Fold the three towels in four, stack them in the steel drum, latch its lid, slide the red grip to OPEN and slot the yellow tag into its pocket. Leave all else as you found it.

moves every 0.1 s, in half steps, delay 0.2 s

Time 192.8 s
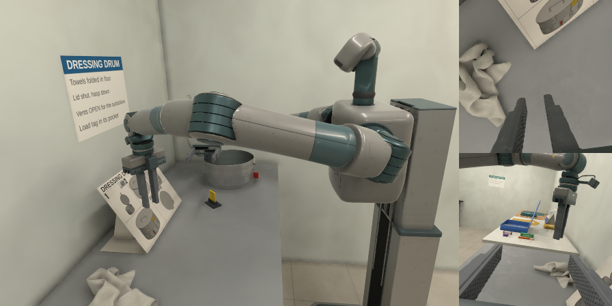C517 R465592532485504401401500515100e555579627 L430606459501600500557500582027e491524400

L455624467502442501500
L456624466502440501500
L457624467500440500500
L459624468499440502500
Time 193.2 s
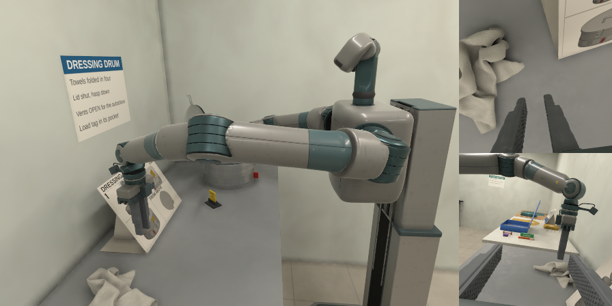C517 R465592532485504401401500515100e555579627 L421630453500600501523499597027e487539403

L460618471499442502500
L472584477499458502500
L486544488
hold
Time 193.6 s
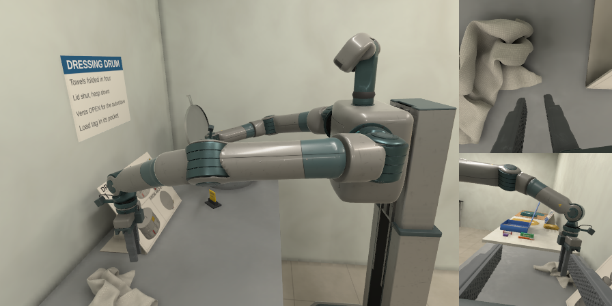C517 R465592532485504401401500515100e555579627 L414650448501600500490500599027e485555409

hold
hold
hold
L503524499502498501500
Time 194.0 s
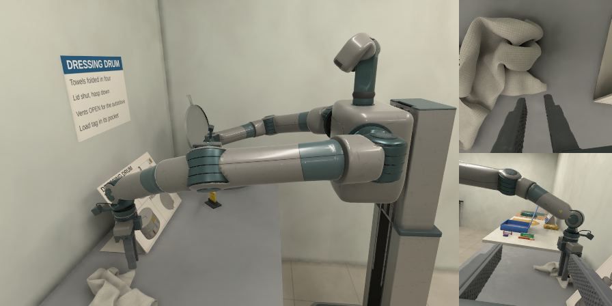C517 R465592532485503401401500515100e555579627 L413652448500600500487500599027e485556410

L503548502502494501500
L504560501
L503552499
L501532498
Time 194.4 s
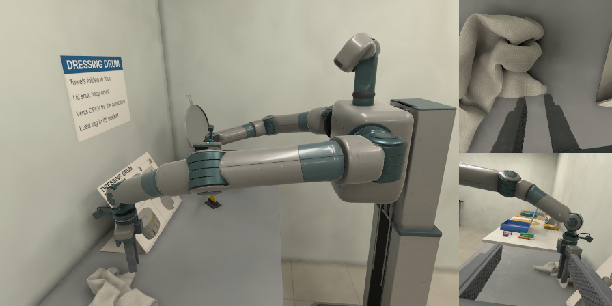C517 R465592532485504401401500515100e555579627 L413658448500600500484500599027e485560411

L504518498
hold
hold
hold
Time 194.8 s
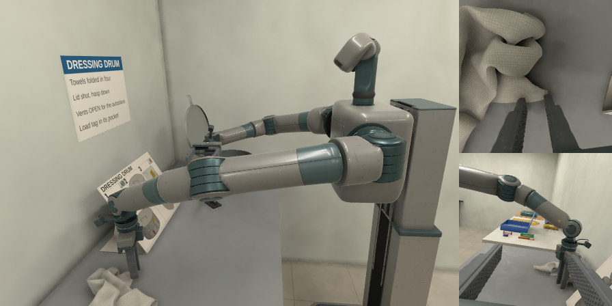C517 R465592532485503401401500515100e555579627 L413662448500600500484500599027e485563412

L504504498500500500490
L504504498500500500490
L504504498500500500490
L504504498500500500491
L504504498500500500493
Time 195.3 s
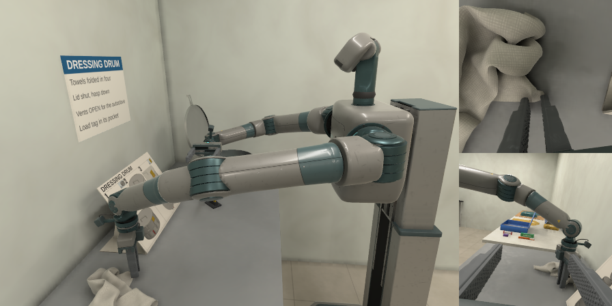C517 R465592532485503401401500515100e555579627 L413662448499600500484500599014e485563412

hold
hold
hold
hold
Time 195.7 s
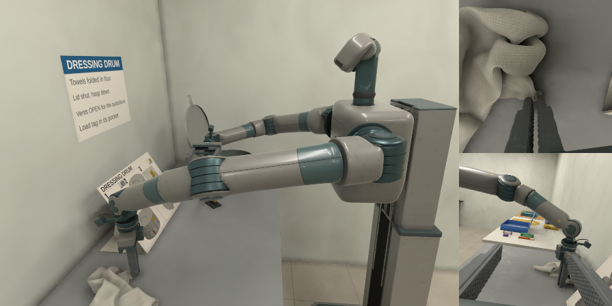C517 R465592532485503401401500515100e555579627 L413662448499600500484500599006e485563412

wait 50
L504480498
L505452496501502498500
L506420492501512498500
L511398488500522500500
L516388484500532500500e507424468
L517390482500536500500
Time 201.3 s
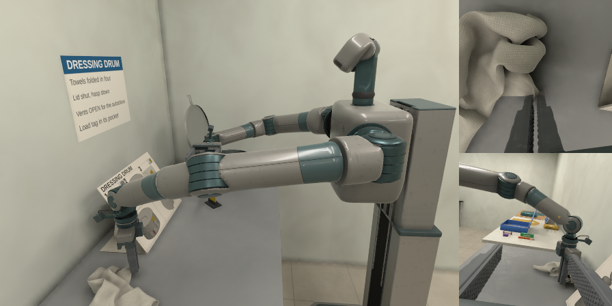C517 R464592532485503401401500515100e555579627 L413656448500600500485500599006e485559410

L514420486
L508458491501514498500
hold
L503496499500502500500
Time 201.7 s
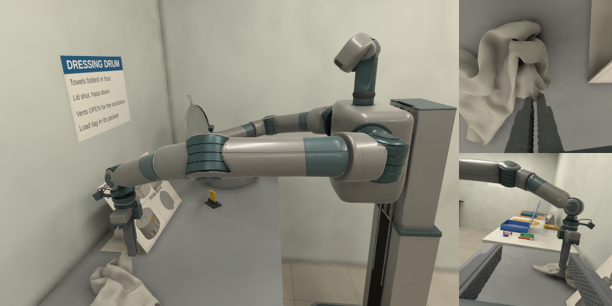C517 R465592532485503401401500515100e555579627 L416638446499600500504500600006e486545403

L503498499
hold
hold
hold
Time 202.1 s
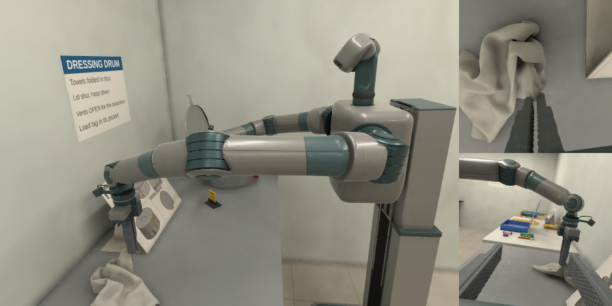C517 R465592532485503401401500515100e555579627 L416637446500600500506500600006e486545403

L511454498500512500500
L520410499500522500500
L524370499500532500500
L529360500500534500500
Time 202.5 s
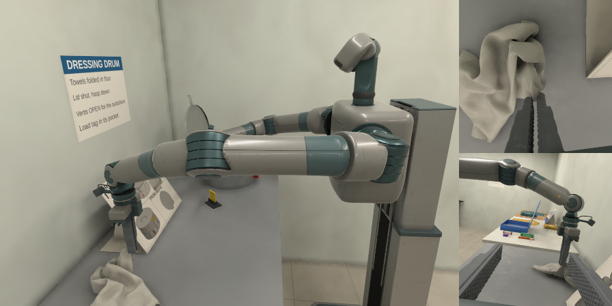C517 R464592532485504401401500515100e555579627 L416634446500600500509500600006e487541401

L529358500500536500500
L529360500501536498500
L527360499499536497500
L528362502499536497500e521438504
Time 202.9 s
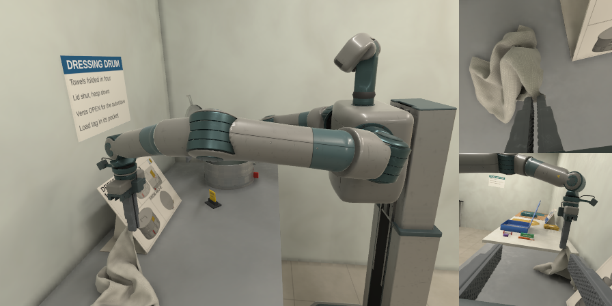C517 R465592532485503401401500515100e555579627 L420611446499600500529500596006e491528396

L528360502500536500500e522436507
L529360500500536500500e522438510
L529360500500536500500e522442514
L529360500498536499500
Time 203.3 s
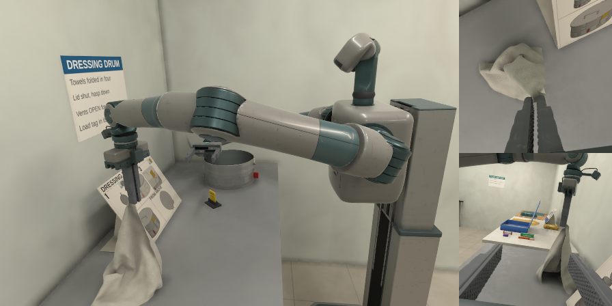C517 R465592532485503401401500515100e555579627 L424588446499600500548500588006e495516396

L533362505498538499500
L539366514500544500495
L545374523500548500500
L549386531500554500500
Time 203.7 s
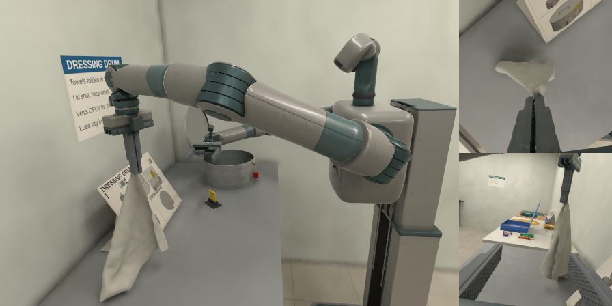C517 R465592532485504401401500515100e555579627 L428568447500600500564500577002e498509397

L553406540500554500500
L554424546498554499500
L554444548498552499500
L553458550500552500500
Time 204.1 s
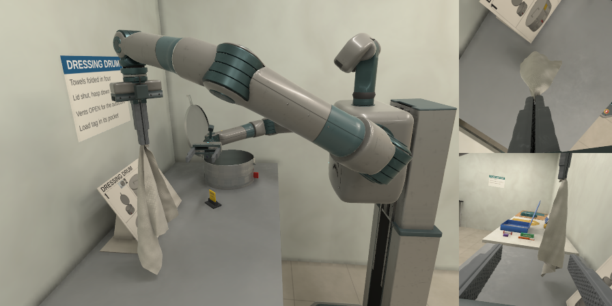C517 R465592532485503401401500515100e555579627 L437547453499600500586501552001e503499401

L552468552501550498500e508482524
L551474553501548498500
L551476553501548498500
L553478554500548500500
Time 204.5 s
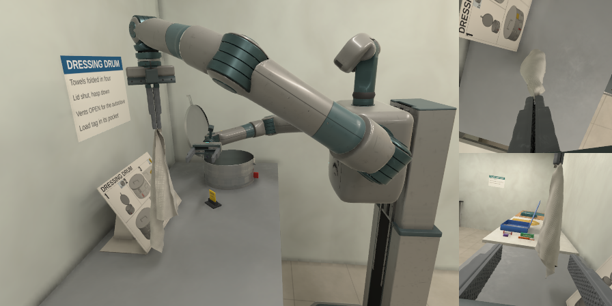C517 R465592532485503401401500515100e555579627 L445540462500600500597500524001e505495405

L553478554500548500500
L550480551500546500500
L537486534501532498500
L521492516501518498500
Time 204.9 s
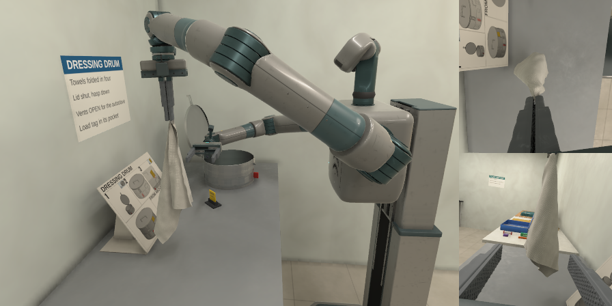C517 R465592532485503401401500515100e555579627 L453536470499600500600501500001e506494407

hold
hold
hold
hold
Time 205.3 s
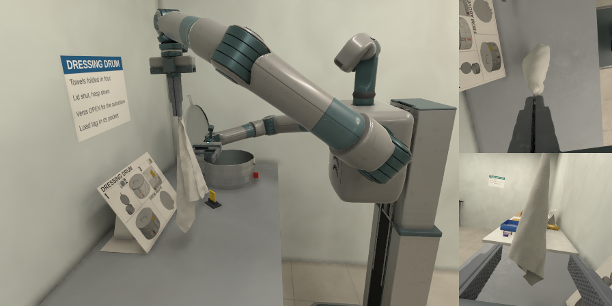C517 R465592532485503401401500515100e555579627 L457535475500600500599500485001e506493409

hold
hold
hold
hold
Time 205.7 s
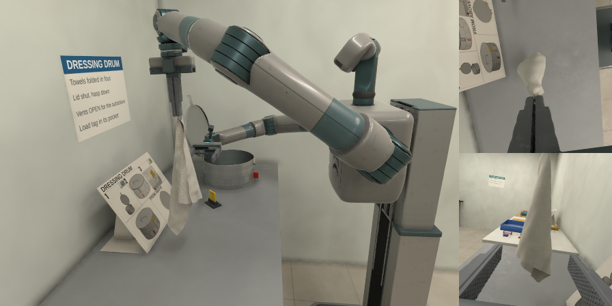C517 R465592532485503401401500515100e555579627 L457535475500600500599500485001e506493409

hold
hold
hold
hold
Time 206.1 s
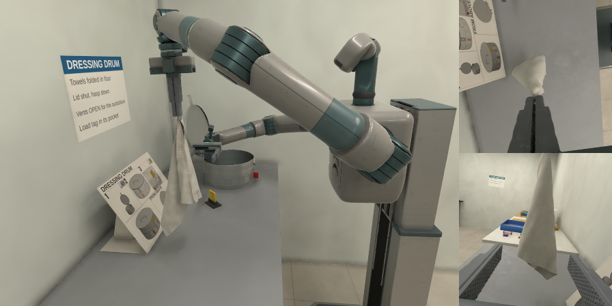C517 R465592532485503401401500515100e555579627 L457535475500600500599500486001e506493409

hold
hold
hold
hold
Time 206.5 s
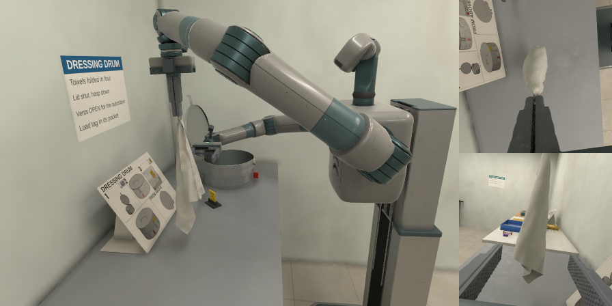C517 R465592532485503401401500515100e555579627 L457535475500600500599500486001e506493409

hold
hold
hold
hold
